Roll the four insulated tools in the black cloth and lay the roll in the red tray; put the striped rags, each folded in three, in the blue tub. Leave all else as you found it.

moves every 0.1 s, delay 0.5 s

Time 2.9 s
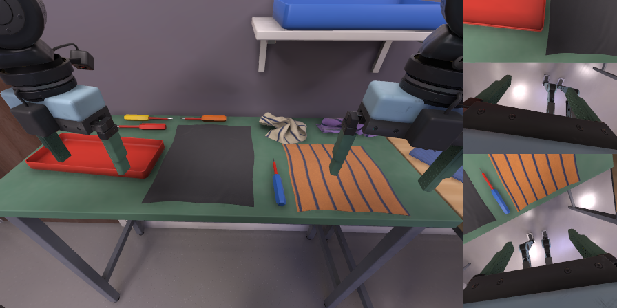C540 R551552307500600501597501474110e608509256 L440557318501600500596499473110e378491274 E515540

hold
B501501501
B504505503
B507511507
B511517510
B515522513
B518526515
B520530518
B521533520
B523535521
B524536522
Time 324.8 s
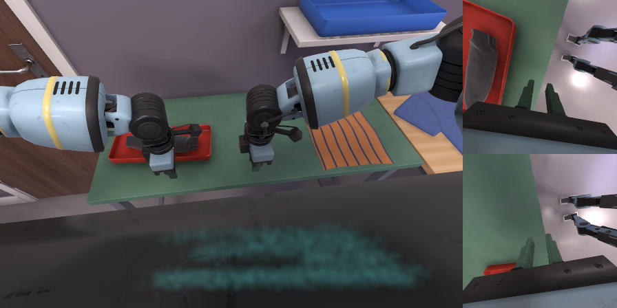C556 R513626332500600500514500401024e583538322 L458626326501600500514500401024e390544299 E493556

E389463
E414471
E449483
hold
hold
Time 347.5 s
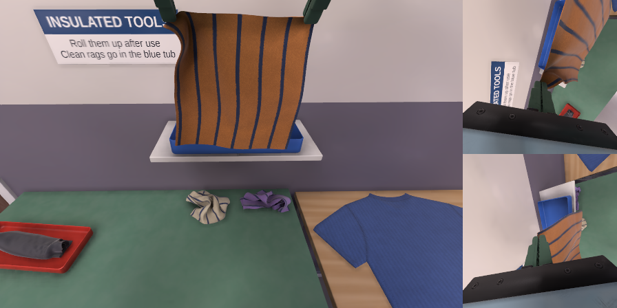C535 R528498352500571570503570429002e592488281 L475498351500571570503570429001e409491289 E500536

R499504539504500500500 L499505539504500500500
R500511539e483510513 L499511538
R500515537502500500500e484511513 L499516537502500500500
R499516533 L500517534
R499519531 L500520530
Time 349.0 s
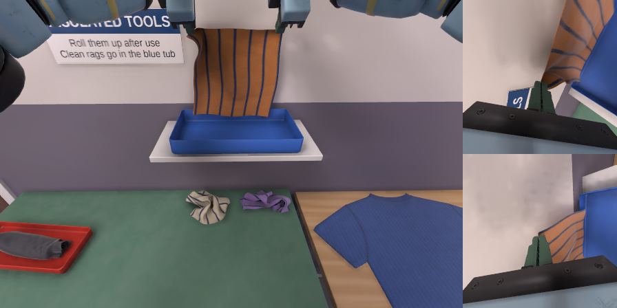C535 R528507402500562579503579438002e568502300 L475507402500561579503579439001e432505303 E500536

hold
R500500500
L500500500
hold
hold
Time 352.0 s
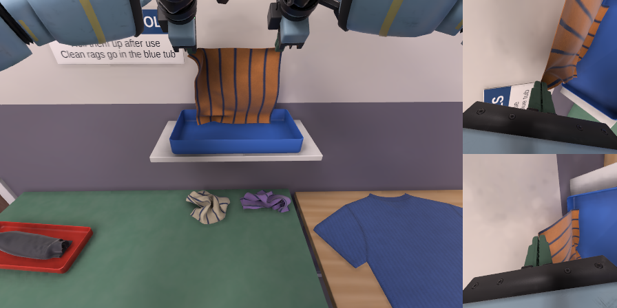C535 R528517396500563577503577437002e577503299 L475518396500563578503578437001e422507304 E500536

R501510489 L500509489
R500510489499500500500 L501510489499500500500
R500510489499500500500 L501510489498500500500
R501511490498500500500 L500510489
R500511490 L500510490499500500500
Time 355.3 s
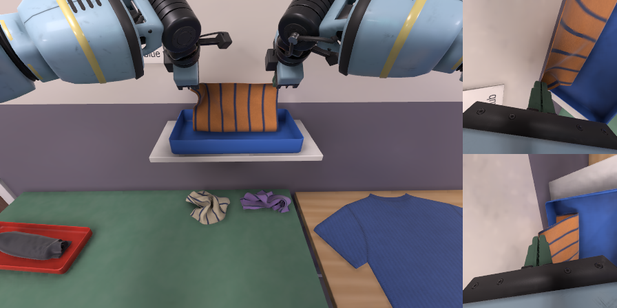C535 R528537394500568573503573432002e584509300 L475539394500568573503573432001e416514305 E500536

R500510511 L500509510
R500509510 L500511510
R500510509500500500500 L500511510499500500500
R500512508499500500500 L499511508
R500513506 L499513505499500500500e505502502
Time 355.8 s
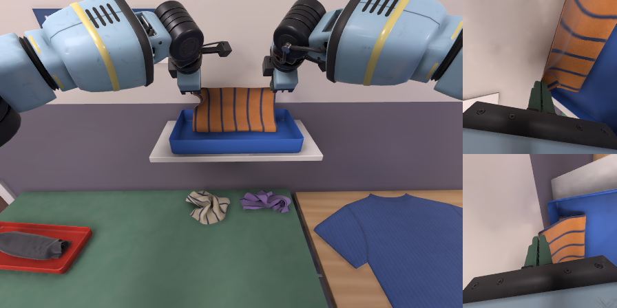C535 R528542400500568573503573432002e580513303 L475544400500569573503572431001e419517308 E500536

R500512503499500500500 L500513503e504502502
R500509502 L500508502
R500507501 L500508501499500500500
R500504500
L500501500
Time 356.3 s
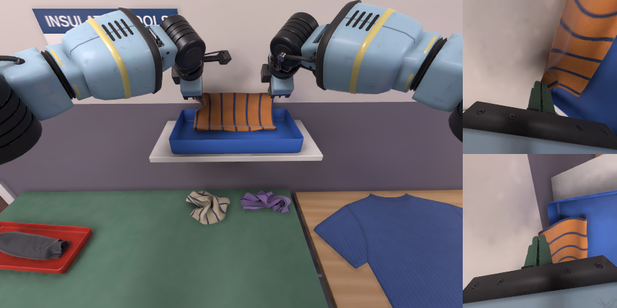C535 R528548405500570572503572430002e576517306 L475550405500570572503572430001e423521310 E500536

hold
hold
R500502500499500500500 L500502499499500500500
R500505499498500500500 L500505498
R500508496497500500500 L500508496497500500500
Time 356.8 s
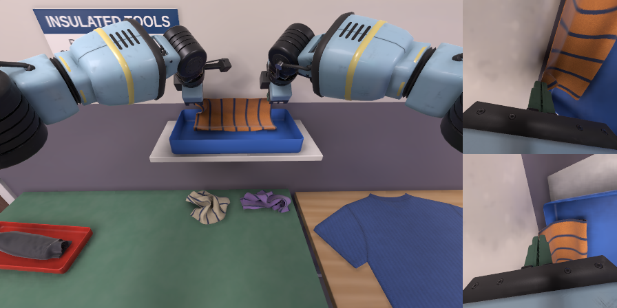C535 R528552406500570571503571430002e576519307 L475553406500571571503571429001e424523310 E500536

R500510494496500500500 L500510494496500500500
R501510492495500500500 L501510492495500500500
R500509490495500499500 L500509490495500500500
R500508488495500499500 L500507489495500500500
R500507488495500500500 L500507488495500500500
R500507488494500500500 L500507488495500500500
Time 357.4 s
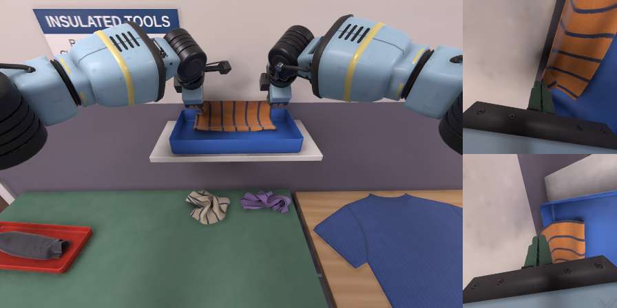C535 R528554406500572569503569428002e576520307 L475556405500572569503569428001e423523310 E500536

R500508488494500500500 L500507488494500500500
R500508488494500500500 L500507488494500500500
R501508488493500500500 L501508488493500500500
R501508489493500500500 L501508489493500500500
R500509490493500500500 L501508490493500500500
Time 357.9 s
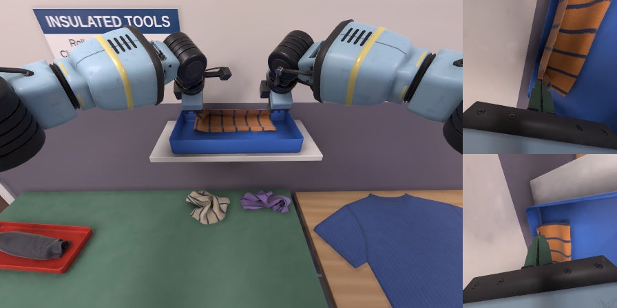C535 R528559400500578563503563422002e577520307 L475560400500578562503562422001e422524311 E500536

R500510490493500500500 L500508490493500500500
R500510491494500500500 L500508491494500500500
R500508494495500500500 L500506494495500500500
R500506496496500500500 L500504496497500500500
L500502498
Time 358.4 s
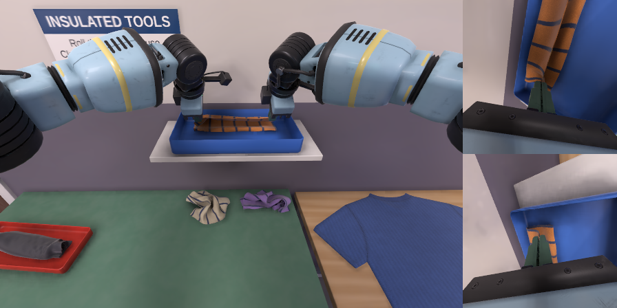C535 R528563394500585553503553415002e579521307 L475564394500585553503553415001e421525311 E500536

hold
hold
R500500499500500500516 L500500499500500500517
R500499498
L500499499
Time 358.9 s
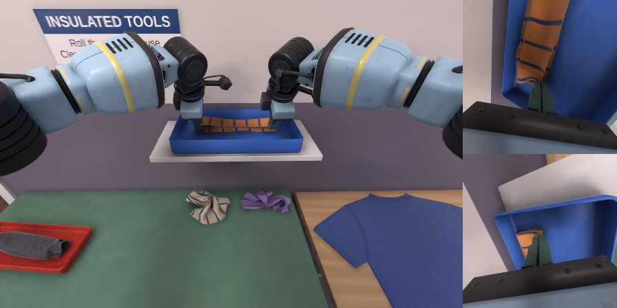C535 R528568390499590544503544410002e578522307 L475568390500590544502544410001e421526311 E500536

R500499498 L500499498
hold
hold
hold
hold
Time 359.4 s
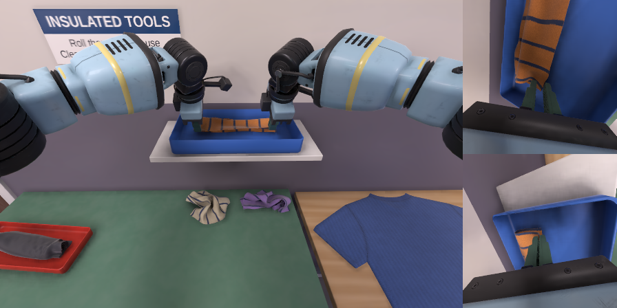C535 R528568389499590544503544410002e579522307 L475568389500590544503544410018e421526311 E500536

hold
hold
R500496499501500500500 L500496499
R500491497502500500503 L500491496501500500503e498491498
R500485493502500500500 L500484493502500500500
R501480489502500500500 L500480489503500500500
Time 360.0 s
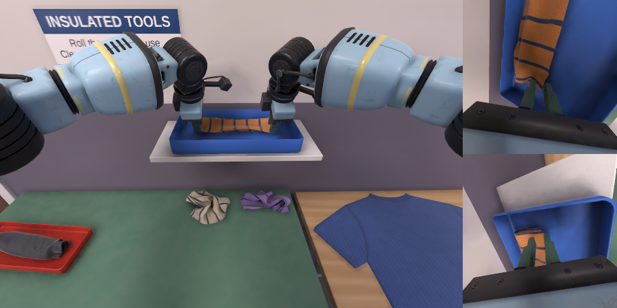C535 R528568389500590544503544410018e579522307 L475568389500590544503544410018e420526311 E500536

R501478486503500500500 L500478486503500500500
R500480483503500500500e511484490 L501479484503500500500
R500481482503500500500 L501480482503500500500
R500481481503500500500 L500481482503500500500
R501483481502500500500 L500483482502500500500
R500483483502500500500 L500483483502500500500
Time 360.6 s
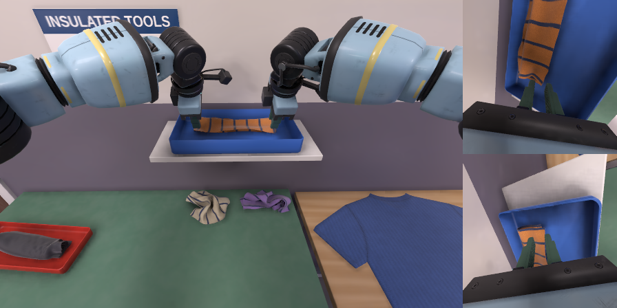C535 R528562386500589546503546411021e582519305 L475562386500588547503547412021e418522309 E500536

R500487487 L501486487
R500492491501500500500 L500491491501500500500
R500496496 L500496496
hold
hold
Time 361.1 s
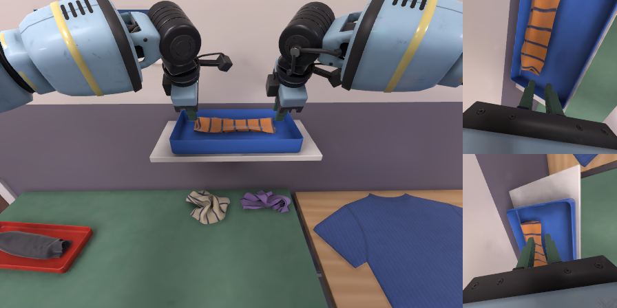C535 R528551377500586552503552414021e588511300 L475551377500586552503552414021e412516306 E500536

hold
R501501493499500500500 L499501493
R501503485 L498503485499500500500
R501505474498500500500 L496505473498499500500e486496493
R500508464497500499500 L494508465497499499500e481496491
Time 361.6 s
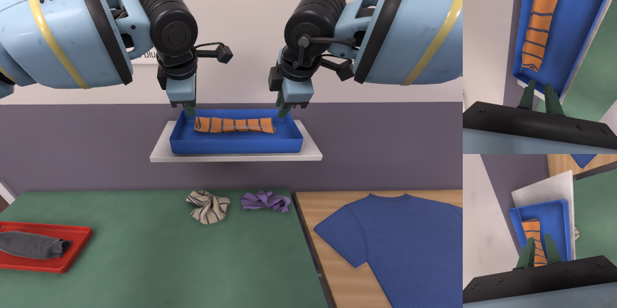C535 R528547372500585553503553415021e590509298 L475547372500585553503553415021e410514304 E500536

R500512461496498498500 L492512461496498498500e478500491
R499517463496494496503 L491516463495497497500e478505492
R497522472497490494500 L490520472495495495500e479509493
R496524482497488492500 L491524482496494492503e480512494
R495526490497487491500 L491526489496493492500
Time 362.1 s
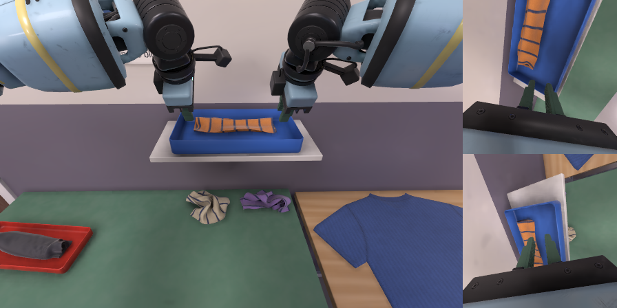C535 R528549366500586552503552414021e593509296 L474548366500586552503552415021e406513302 E500536

R494524494498486491500 L491524494496493492500
R495522496499486491500 L492523496497493492500
R495523497499486491500e492503506 L492523497497493492500
R494523498499487491500 L492523498497492492500
R495522499500487491500 L492524498497492491500
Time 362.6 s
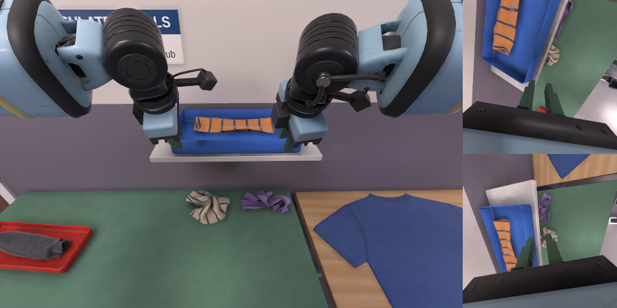C535 R527558350501588547519546413024e597509294 L469558349504589546513545412024e395516299 E500536

R495522499500486491500 L492524498497492491500
R495523498499486491500 L492524498497493492500
R494523498499486491500 L492524498497493492500
R494523498499486491500 L492523498497492492500e486513491
R495523498499487491500 L492523497497492491500e487512490
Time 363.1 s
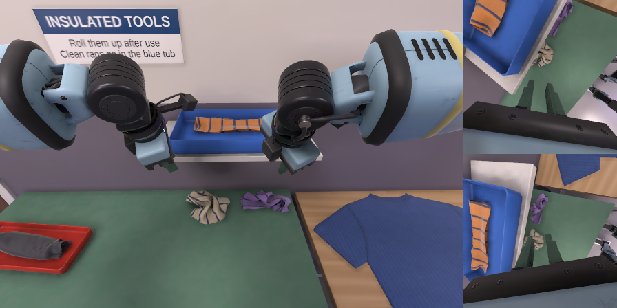C535 R524571347505589545548538421024e594512297 L465570346511591541532536412024e387525296 E500536

R495522498499487491500 L492523497497493491500
R495523498499486491500 L492525498497493492500
R495523499499486491503 L492524498498493492500
R495524500500486492500 L492524499498493492500
R494525501500486492500 L492525500498493492503
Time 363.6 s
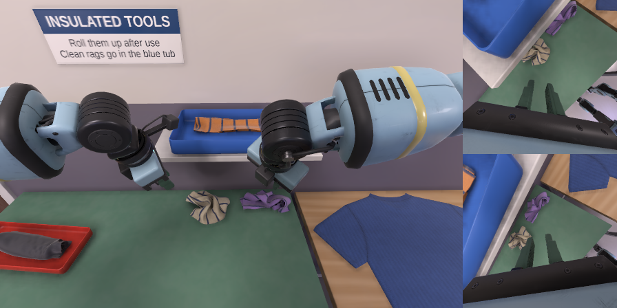C535 R521583346508588546572527436024e589516301 L460583345520591537549524416024e379534293 E500536

R493526502501486492500 L492527502499493493500
R493528504502486493500 L492529503499493493500
R493531507503485495500e489513507 L493532506500493493500
R493534511504485496500 L493534509502493494503e497515496
R492536515506485498500 L493534512503494496500
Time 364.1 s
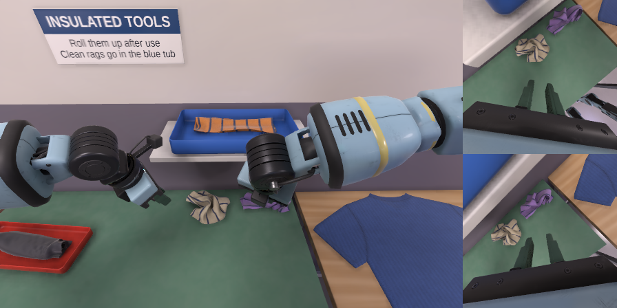C535 R518596346511587547590512457027e583520305 L456596344529589536563511423024e373542288 E500536

R491535518507485499503 L494531514504495497500
R492538519507485500500 L495533513503496497500
R491538520508485501500 L496532514503496497500
R491537520508486501500 L496532515504495497500
R490536522507486501500 L497534517504495498500
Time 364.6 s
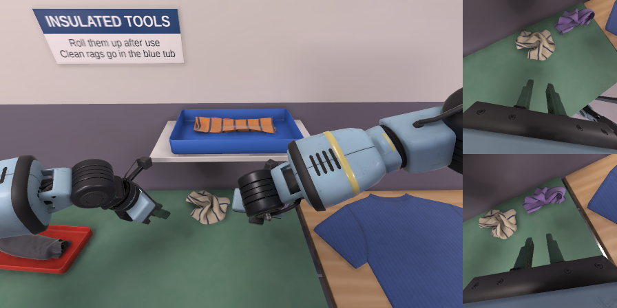C535 R514612349507584553599502483027e577528309 L453612347536585539573501432027e369551284 E500536

R488532527506488501500e494533500 L500532520504496498500
R486526532505491500500e492534499 L504528523503497498500
R485518536503494500500e488530498 L509522524502498499500
R485512539502497501500 L514516525501499499500
R484506540 L516511525
